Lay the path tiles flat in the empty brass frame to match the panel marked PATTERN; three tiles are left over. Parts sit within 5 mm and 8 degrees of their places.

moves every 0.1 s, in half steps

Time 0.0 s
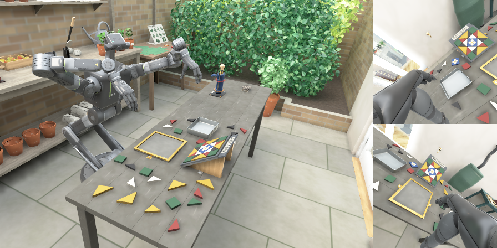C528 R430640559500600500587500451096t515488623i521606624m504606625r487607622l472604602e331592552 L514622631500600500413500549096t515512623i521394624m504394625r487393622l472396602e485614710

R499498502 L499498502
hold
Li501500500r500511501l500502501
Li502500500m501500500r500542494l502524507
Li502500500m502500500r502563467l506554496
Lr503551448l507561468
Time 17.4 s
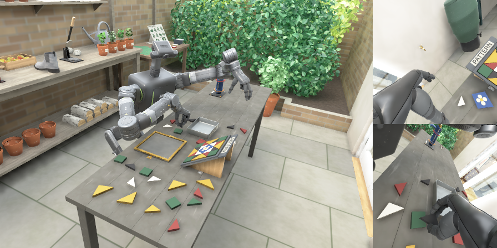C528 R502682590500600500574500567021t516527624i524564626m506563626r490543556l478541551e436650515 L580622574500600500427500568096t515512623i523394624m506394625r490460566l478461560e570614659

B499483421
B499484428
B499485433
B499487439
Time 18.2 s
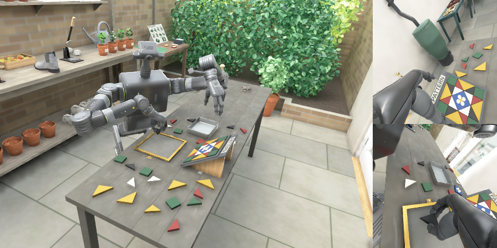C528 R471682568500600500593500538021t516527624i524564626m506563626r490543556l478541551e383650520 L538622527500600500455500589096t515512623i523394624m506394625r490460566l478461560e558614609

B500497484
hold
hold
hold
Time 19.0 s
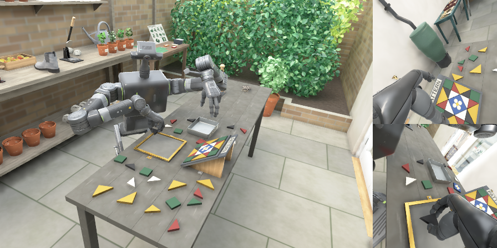C528 R468682567500600500594500535021t516527624i524564626m506563626r490543556l478541551e379650522 L535622524500600500457500590096t515512623i523394624m506394625r490460566l478461560e557614606

R499500502 L501500503500502500500i501502501
R496516502 L509510511500510500500t500494501i501509501m500506500
R493532503 L520526524500524500500t500489501i500514501m500512500
R493544503 L541554546500550500500t500489501i500512500m500512500
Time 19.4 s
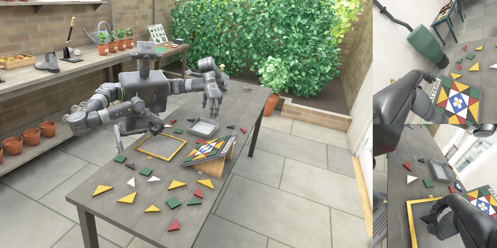C528 R467686567500600500594500535021t516527624i524564626m506563626r490543556l478541551e378652522 L537625526500600500466500594084t515504624i524406626m506402625r490460566l478461560e559616608

R497546501 L560578564500572500500t500488500i500510500m500512500
R501540503 L576594577499586502500t500487500i500511500m500512500
R501532503 L579598579499590502500t500488500i500512500m500512500
R499520502 L576598580499590502500t500488500i500510500m500512500
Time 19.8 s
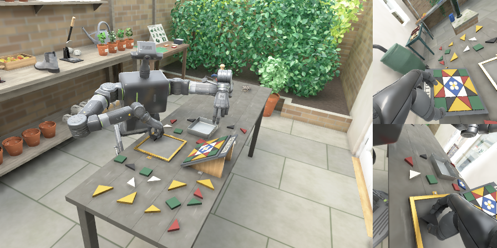C528 R468693567500600500594500535021t516527624i524564626m506563626r490543556l478541551e377657523 L551643540500600500521500598056t515490624i524420626m506417625r490460566l478461560e571633625

L571596576500588500500t500495500i500501500m500502500r500500499l500500499e524560575
R497502501 L571596576500590500500t501483498i499507499m500507498r500500497l501500498e515548556
L574594576500590500500t500499500i500501500m500503500r499500500l501500500e507540539
L574596576500590500500t500495499i500505499m500505499l500499500e502536521
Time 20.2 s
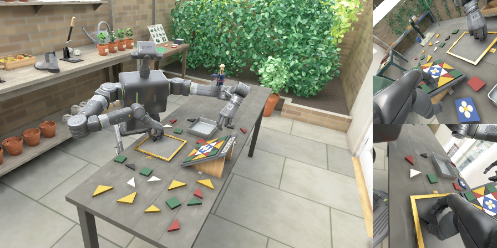C528 R467694567500600500594500535021t516527624i524564626m506563626r490543556l478541551e376658523 L565662555499600500571500571040t515479624i523425625m506424625r490460565l479461559e575644638

L574596576498590499500t499505501i500498500m500500501r500500501l500500501
L571596576499590497500i500499500
L571594573501588498500
L564586569501582498500t500501500
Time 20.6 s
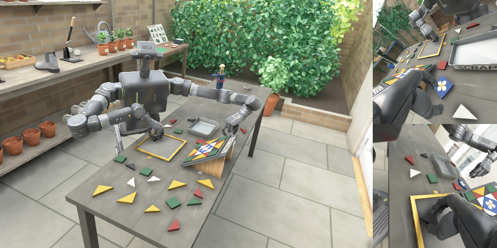C528 R468694567500600500594500535021t516527624i524564626m506563626r490543556l478541551e376658523 L579680569499600500598501521044t515483625i523424625m506424625r490460566l479461560e574649638

L557574559501572498500
L540552545501554498500e497498483
L527532528501536498500e499486487
L513514514501518498500e500484493
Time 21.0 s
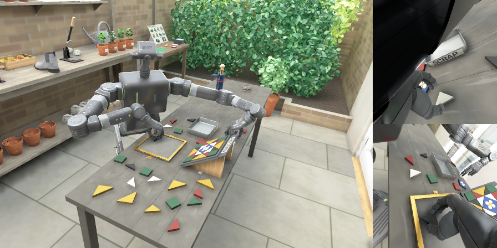C528 R468694567500600500594500535021t516527624i524564626m506563626r490543556l478541551e376658523 L587690577499600500599501488044t515483624i523424625m506424625r490460566l479461560e574650635

L504504505
hold
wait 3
L494494501
hold
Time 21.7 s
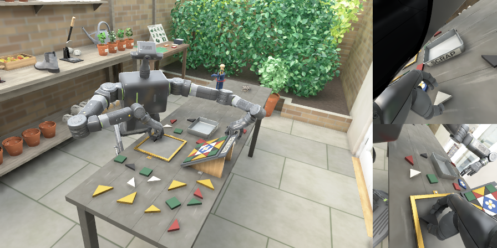C528 R468694567500600500594500535021t516527624i524564626m506563626r490543556l478541551e376658523 L587691577499600500599501487044t515483624i523424625m506424625r490460566l479461560e574649635

hold
L497496501
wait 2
R497500501t501508499i499496499m500496499 L498510499t500495500i500505500m500505500
Rt501500500i500499500m500499500 L498524499500502500500
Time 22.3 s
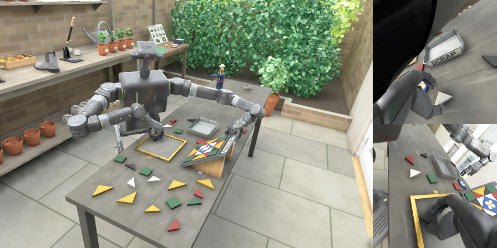C528 R468694567500600500594500535022t516527625i524564626m506563626r490543556l478541551e376658523 L587691577500600500599500487042t515482624i523425625m506425625r490460566l479461560e574649635

R498500499t500499500i500501500m500501500 L498530499t500495500m500505500
Rt500499500i500502500m500502500 L497526501t500496500i500504500m500505500
R499492502t500499500i500503500m500503500 L497514501t500496500i500504500m500505500
R497484501500502500500t500498500i500503500m500503500 L497506501t500496500i500504500m500505500
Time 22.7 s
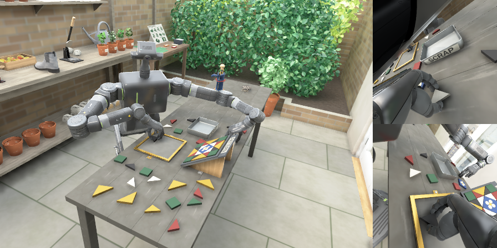C528 R468694567500600500594500535026t516524625i525567626m506565626r490543556l478541551e376658523 L587696576499600500599501486029t515476624i523431625m506432625r490460566l479461560e574651635

R495470489500512500500t499493499i500509499m500510499r500499504l500500502 L497500501t500495500i500504500m500505500
R492460470500530500500t499492499i499509499m500510499l500499503 Lt500495500i500504500m500505500
R486462439500560500500t499495500i499507500m500508500r500498507l501498506 Lt500499500i500505500m500505500
R480472413500586500500 Lt500496499i500501500m500501499
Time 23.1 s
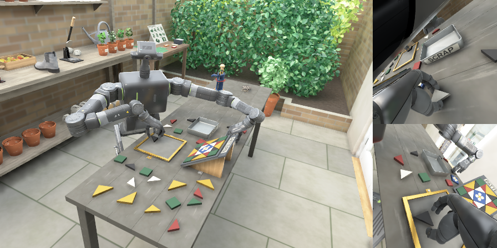C528 R467688562499600500598500517043t515517624i524576625m506576625r490541560l478540554e374654523 L587696576500600500599500486024t515475625i524435626m506436626r490460566l479461560e574651635

R476486394498602499500r500501503l500500503 Lt501490497i500502499m500503498r500500499l500499498
R476494391498604499500r500500502l500500502e477486506 Lt501484496i499504498m500505497r500500497l501500497
R477498392498606499500r500500502e497488501 L499490502t501484496i499506498m500506498l501500497
R477498392500606500500r500499502 L494478501i499507498r500500497l501500497
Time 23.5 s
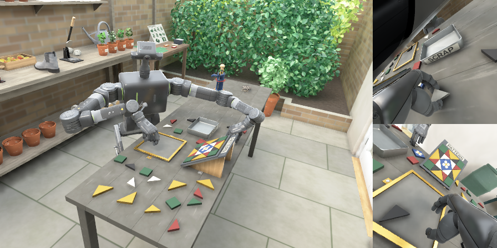C528 R463687541500600501588500452044t515517625i524577626m506576626r490541565l478539558e368652524 L586696576500600500599500486022t515472624i524434625m506436625r490460563l479461557e574652635

R477498392499606502500l501500501 L480464498498498499500r500500497
R476498394499606502500 L455452491498494499500m500507497l500500498
R476498394499606502500 L412438480500490500500r500500497l500500498
R476498394499606502500e552490488 L373428473500486500500e505486518
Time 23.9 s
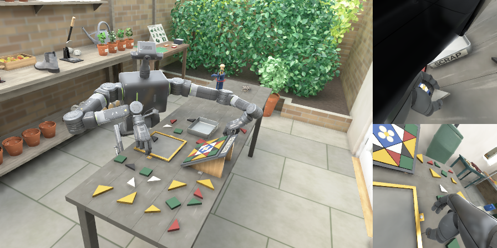C528 R459687521500600501537501407044t515517625i524577626m506576626r490540566l479539559e374652523 L579689574500600500599500490022t515472624i524435625m506436625r490460560l479461555e574650637

R477500392499606502500e554462486 L347438467500484500500r500499497l500499498e504488512
R477500392499606502500e558434487 L342456468500482500500e501492503
R477500392499606502500e561422489 L340480467501482503500e499504487
R477498392499606502500e569420495 L343490467501480503500r500499498l500499499e495506475
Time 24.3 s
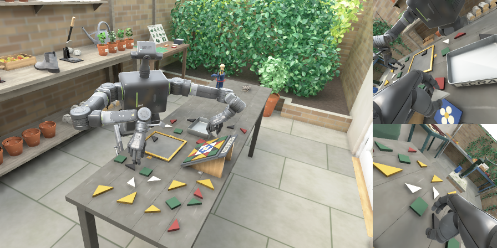C528 R455687500500600501469501405044t515517625i524577626m506576626r490540566l479539559e384642521 L551680568501600500600499500022t515472624i524435625m506436625r490459558l479460553e574648638

R475498392499606502500e579426499 L343498467499482502500e492508463
R476496394497606501500e589436505 L341498466499482502500e488506450
R477504404497596501500e595456510 L343498467499482502500r499498499l500499499e484506438
R482510414497584501500e597484511 L343498464499480502500e478504426
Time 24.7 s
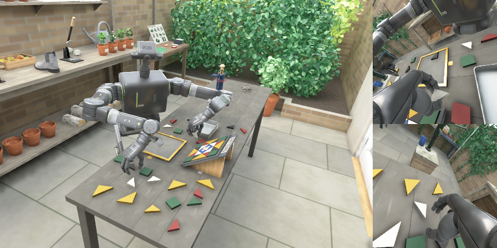C528 R452687480500600501416500446044t515517625i524577626m506576626r490540566l479539559e400630521 L522680561501600500599499512021t515472624i524435625m506437625r490458556l478459551e573649630

R486514437497562501500e576508509 L341498466499482502500e470502416
R488516460498540499500 L341498466499482502500e463498406
R491512482498520499500 L341498466499482502500e453494399
L346504466497482501500
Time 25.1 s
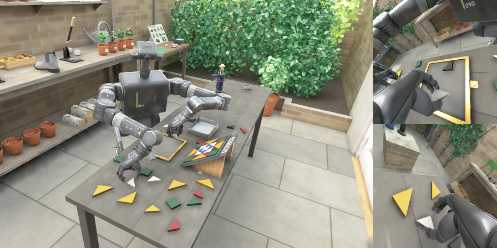C528 R450691471500600500403500475044t515517625i524577626m506576626r490540566l479539559e410632523 L493680554500600501597500524021t515472624i524435625m506437625r490457556l478458551e566649613

L356528469497484501500
L375550474497484501500
L409550481499488502500
L440534488
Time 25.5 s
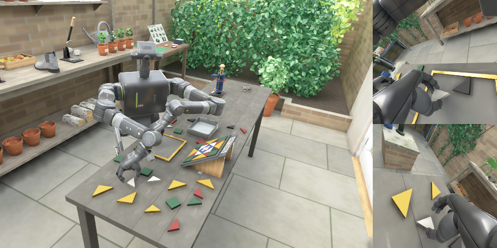C528 R449691471500600500403500475044t515517625i524577626m506576626r490540566l479539559e411632523 L469687549500600500594500533021t515472624i524435625m506437625r490457556l478458551e556651597

L471516492500496500500
R501496503
hold
hold
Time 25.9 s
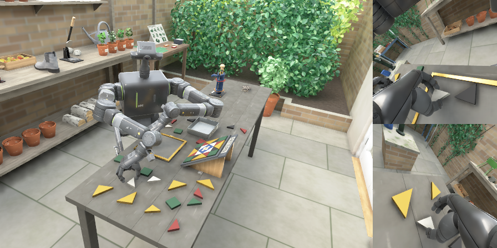C528 R450691471500600500403500475044t515517625i524577626m506576626r490540566l479539559e411632523 L465689548500600501594500535021t515472624i524435625m506437625r490457556l478458551e553652595

hold
L499498502
hold
L501498503
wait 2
R502512504t500506500i500494500m500494500 L502506504500502500500
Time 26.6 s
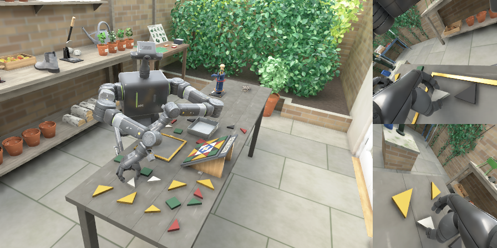C528 R450691471500600500403500475044t515517625i524577626m506576626r490540566l479539559e411632523 L466689548500600500594500535021t515472624i524435625m506437625r490457556l478458551e554652595

R504524505 L503512502500504500500
R504530505i500494500m500494500 L503522502500504500500e502508504
R503522502t500505500i500494500m500494500 L502522501500504500500
R501516503t500505500i500494500m500494500 L501518503
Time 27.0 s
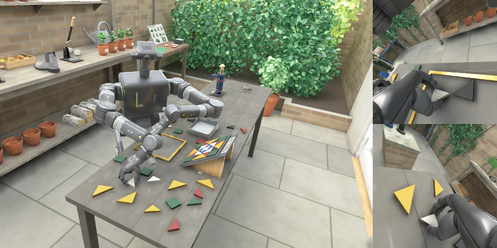C528 R451696471500600500403500475028t515524625i524568626m506568626r490540566l479539559e411635523 L466693548500600501595500532021t515472624i524435625m506437625r490457556l478458551e554653595

R499508502t500505500i500494500m500494500 L501510503
Rt500506500i500494500m500494500
Rt500503499i500498499m500498499
Rt501508498i499497499m500497498r500500499
Rt501514496i499495498m500495497r500500497l500500497
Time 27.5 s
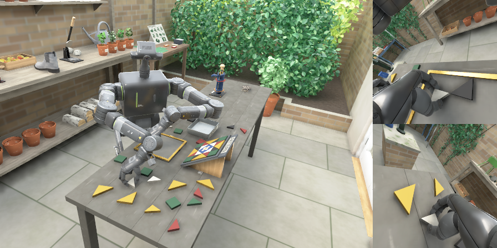C528 R450697471500600500403500475023t515526625i524564626m506565625r490540565l479539559e412635523 L466694548500600501595500532021t515472624i524435625m506437625r490457556l478458551e554654596

Rt502517495i499493498m500493497
Rr500500497
Rt501515496i499493498r500500497l501501498
Rm499492497l501501498 L499498502t500493498i499504499m500503499
Rr500500497l501501498 L499500502t500501500i500501500m500501500
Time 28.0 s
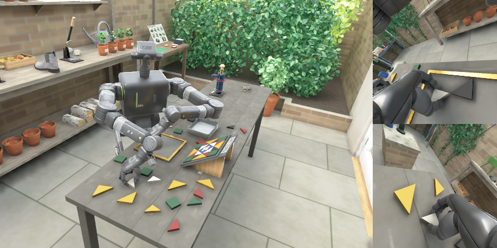C528 R450697471500600500403500475022t515527624i524564625m506565625r490540561l479540555e412635523 L466694548500600501595500532022t515473624i524434625m506436625r490457556l478458551e554654596

Rl500500498 L498500499i500499500m500499500
Ri499493498m500493498r500501497l500500498 Lt500501500i500498500m500498500
R499494502 L499496502t500501500i500497500m500497500
R499484502r500501498l500501498 L499490502t500502500i500497500m500497500
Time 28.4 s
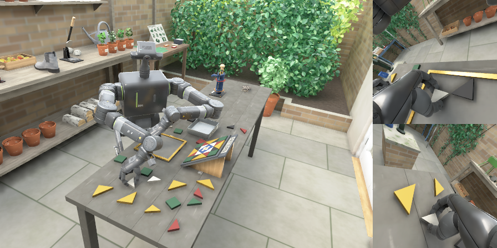C528 R450697471500600500403500475021t515527624i524564625m506564625r490541558l479540552e412635523 L466694548500600501595500532027t515475624i524432625m506434625r490457556l478458551e554654596

R504470512500492500500 L504476508t500508500i500491500m500490500r500502504l501502502
R512458528500482500500 L514462519498504499500i500493500r500501504l500501503
R526448557500462500500r500501499e472444502 L528452541498510499500m500493500r500502507l501502506
R542442590500440500500e464426507 L546444564500516500500r500500504l500500504
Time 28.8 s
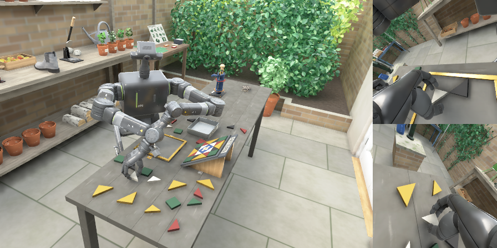C528 R454689477500600500409500459021t515528624i524564625m506564625r490542557l478541551e408630522 L469688552501600500596500528043t515482624i524424625m506424625r490459561l478460556e556652598

R553448617500422500500e464426509 L559436580500520500500r500500503l500500502
R560468634502410501500 L569424589500522500500i500499500r500500502l500500502
R564486639502406501500 L570416592500524500500r500500502
R564498639502404501500 L572414593502524501500r500500502
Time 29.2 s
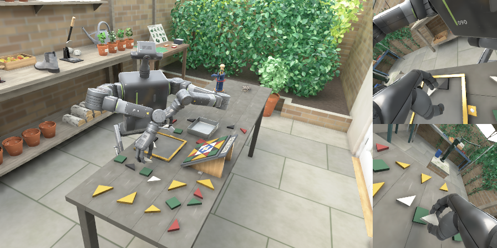C528 R465684502500600500446500416021t515528624i524564625m506564625r490542556l478541551e402619524 L482674569500600499599500514044t515483624i524424625m506424625r490459564l478460558e565646611

R564500636500406500500e501480506 L569414594502526501500l501500501
R565498638501404498500e512480508 L570412595503526499500r500501501e533466579
R562502635501408498500 L567414593503524499500e527466577
R554514622503418499500e523512499 L561422584503522499500r500501501l500501501e521472571
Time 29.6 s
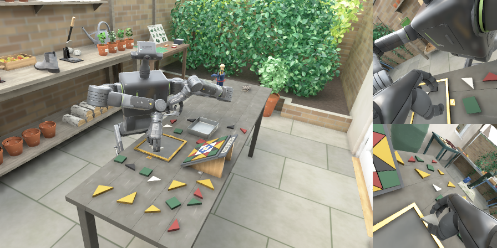C528 R477684527500600499504499400021t515528624i524564625m506564625r490542556l478541551e403615525 L495658586500600499600500499044t515483624i524424625m506424625r490460566l479460559e572641626

R544528601502432501500 L550436569501518498500
R531530570503450499500 L536454547501514498500
R518520541501470498500 L521470529
R507508517501486498500 L508484513
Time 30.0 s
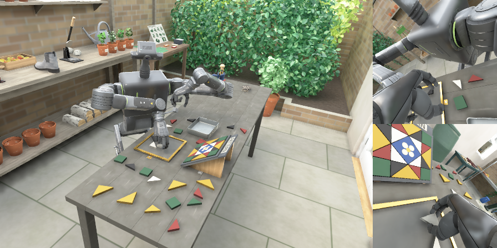C528 R482689540500600500534500406021t515528624i524564625m506564625r490542556l478541551e408619525 L501650595500600499600500491044t515483624i524424625m506424625r490460566l478461560e574638635

R500502507
hold
hold
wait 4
R496498499 L494498501
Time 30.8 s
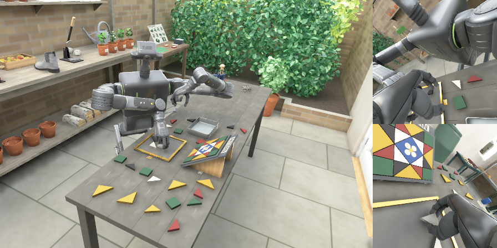C528 R482689540500600500534500406021t515528624i524564625m506564625r490542556l478541551e408619525 L502650595500600500600500491044t515483624i524424625m506424625r490460566l478461560e574638635

hold
hold
hold
R500504500498502499500
R500512500497502498500
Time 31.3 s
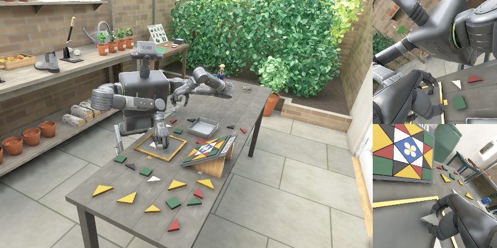C528 R482690540500600500534500406021t515528624i524564625m506564625r490542556l478541551e408619525 L501650595500600500600500491044t515483624i524424625m506424625r490460566l478461560e574638635

R500520500
R499522502
R499518502
R497510501
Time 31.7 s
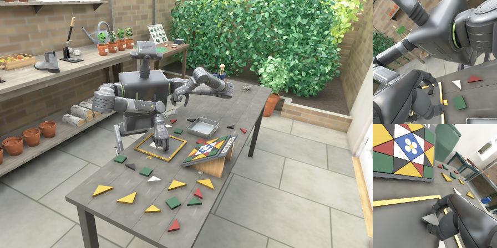C528 R483694540501600499533499406021t515528624i524564625m506564625r490542556l478541551e409622524 L501650595500600500600500491044t515483624i524424625m506424625r490460566l478461560e574638635

R497502501
hold
hold
R497500501t500507499i499496499m500496499 L492510504500512500500
R496502502t500501500i500499500m500499500 L485526511500526500500
